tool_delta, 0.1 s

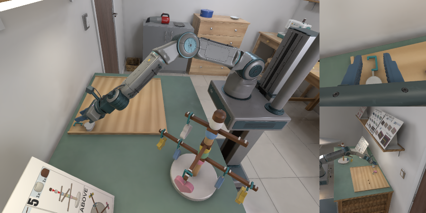R -319 525 526, -82 56 9, 10 0 99, 36. Base. Camera 597, 5 64 77, 100 -8 0

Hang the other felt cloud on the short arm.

R492500509500501500500 B500500500
